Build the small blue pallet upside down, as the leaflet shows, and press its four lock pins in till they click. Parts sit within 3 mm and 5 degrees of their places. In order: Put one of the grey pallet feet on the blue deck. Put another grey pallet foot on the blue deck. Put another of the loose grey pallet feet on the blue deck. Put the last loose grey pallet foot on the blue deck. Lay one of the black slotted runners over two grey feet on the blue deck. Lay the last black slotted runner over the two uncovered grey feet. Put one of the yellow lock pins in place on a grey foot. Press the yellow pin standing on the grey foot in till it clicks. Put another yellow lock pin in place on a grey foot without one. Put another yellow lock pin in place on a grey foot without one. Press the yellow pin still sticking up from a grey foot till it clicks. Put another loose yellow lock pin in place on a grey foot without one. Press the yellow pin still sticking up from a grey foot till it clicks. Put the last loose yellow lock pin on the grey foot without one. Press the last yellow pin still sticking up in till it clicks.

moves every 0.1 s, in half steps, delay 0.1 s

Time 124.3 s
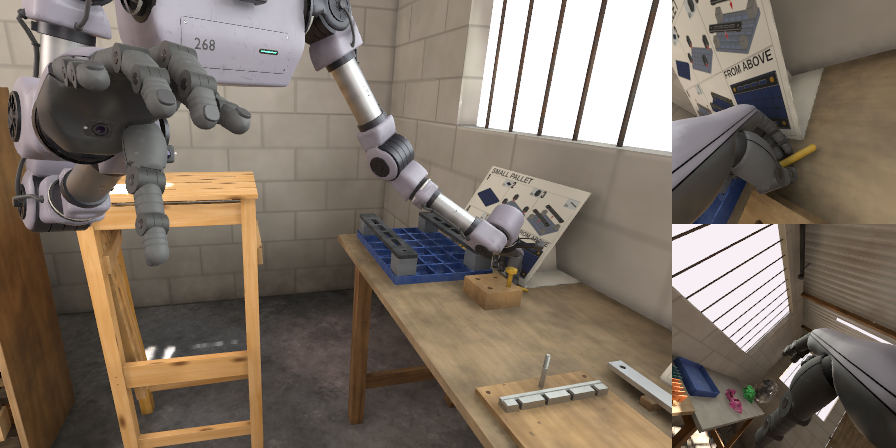C518 R474516307553556436550419471096t515488623i526605624m505606625r484606622l460602603e388545399 L621619488505600496445500417016t515469625i522438625m505437625r489459566l473462560e532535485

Lt500495500i500505500m500505500
Lt500495500i500505500m500505500
Lt500495500i499506500m500505500
L494500499500498500500t500497499i500502499m500501500
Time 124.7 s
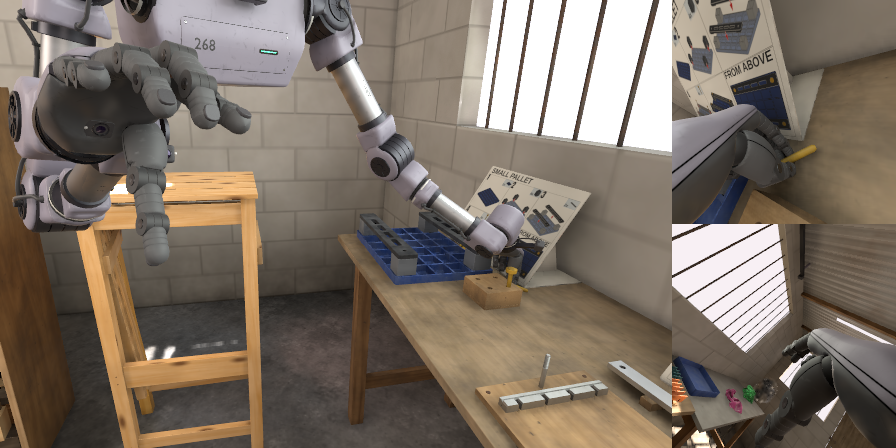C518 R474516307553556436550419471096t515488623i526605624m505606625r484606622l460602603e388545399 L621619488506600496445500417007t515464625i521442626m505442625r489459566l473462560e532535485

L494476499t501490496i500505498m500503498r500500499l500500498
L496444498500500500500t502483493i499507496m500506496r500500497
L500410504502504500500t502482493i499509497m500507496l500500497
L496396504504506500500m500507497r500500497
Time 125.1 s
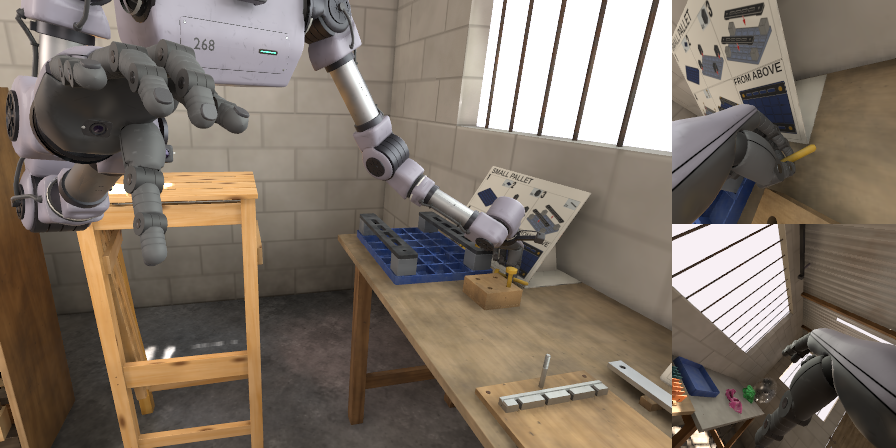C518 R474516307553556436550419471096t515488623i526605624m505606625r484606622l460602603e388545399 L621611487506600497445500416005t515463624i521443625m505442625r489459564l473462558e530536490

L483402508512514503500r500500497l500500498
L467416512523526503500i499510496l500500498
L450452520535540504500r500500497l500500498
L436486523543548505500
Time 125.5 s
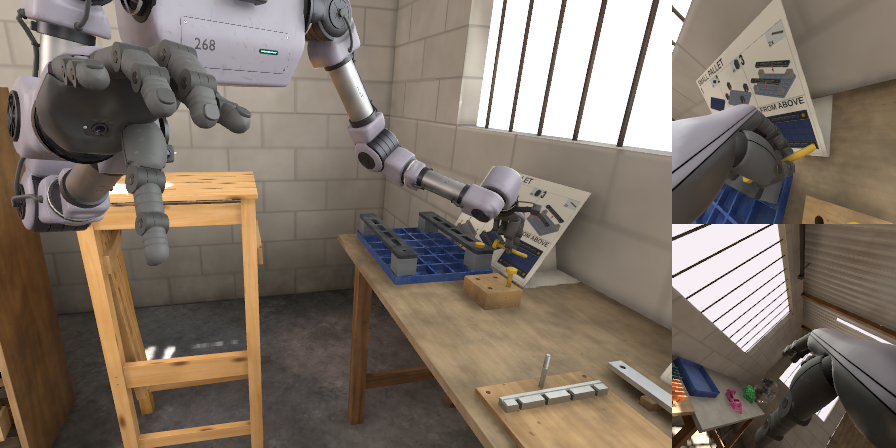C518 R474516307553556436550419471096t515488623i526605624m505606625r484606622l460602603e388545399 L616593490506600507434509425005t515462624i521443626m505442625r489459560l473462555e526534505

L426502522549554507500r500499497l500499498
L422500519549554507500
L419492517551554506500
L415488516551554506500r500499498l500499498
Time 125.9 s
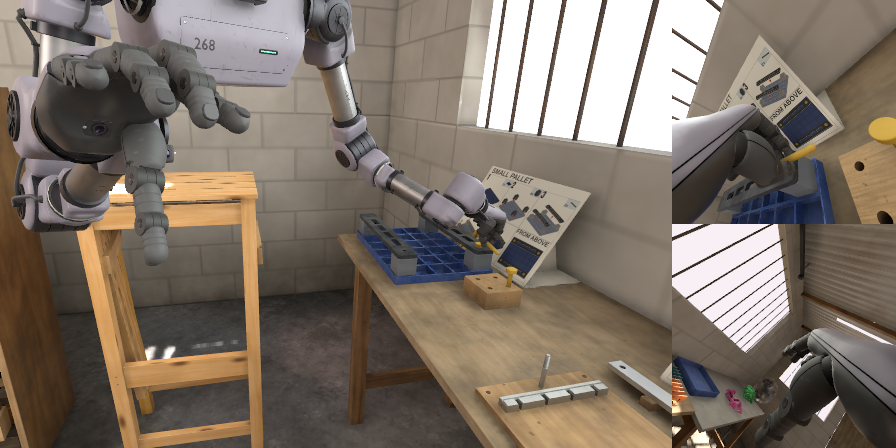C518 R474516307553556436550419471096t515488623i526605624m505606625r484606622l460602603e388545399 L601591495510592538412526461005t515462624i521443625m505442625r488459557l473461553e512535514

L413482512551554504500
L409476510553554504500
L404468507555552504500
L402460503555550504500
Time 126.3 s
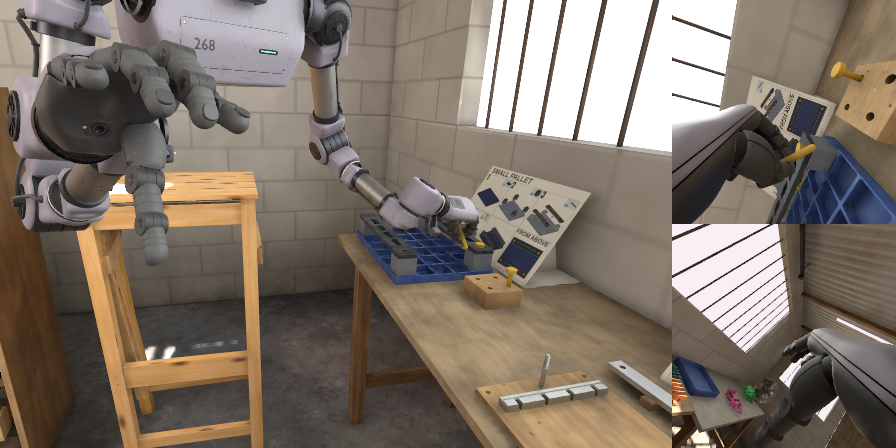C518 R474516307553556436550419471096t515488623i526605624m505606625r484606622l460602603e388545399 L584586499527574562405529507005t515462624i521443625m505442625r488458556l472461552e494533523

L401454501553548502500
L403448499552548500500
L403442497552546498500
L407444494552544496500
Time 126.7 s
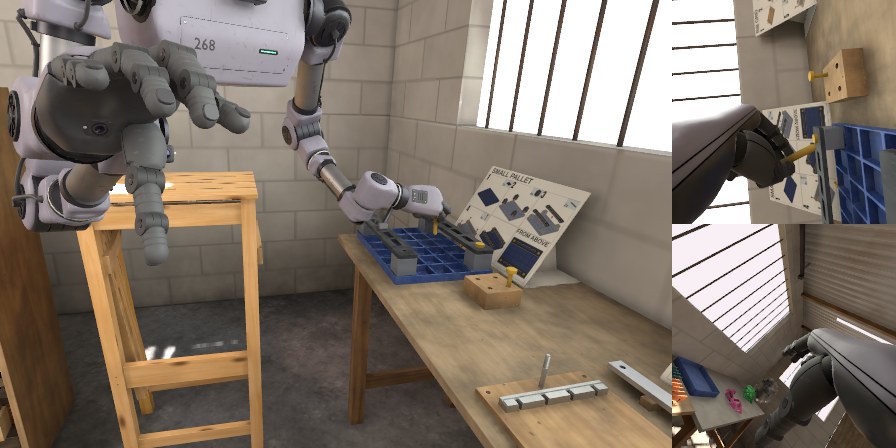C518 R474516307553556436550419471096t515488623i526605624m505606625r484606622l460602603e388545399 L565575499550548572414518548005t515462624i521443625m505442625r488458556l472461552e475525532

L415470492548538495500
L425504492542532495500
L453544493526520497500
L480566498512510499500
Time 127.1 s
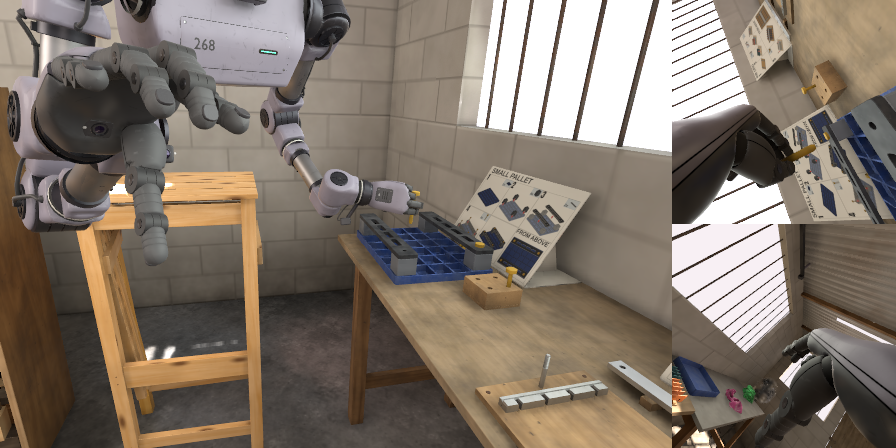C518 R474516307553556436550419471096t515488623i526605624m505606625r484606622l460602603e388545399 L549571497568524569429501570005t515462624i521443625m505442625r488458556l472461552e459516535

L498564500
L498550500500502502500
L498538500
L498530500
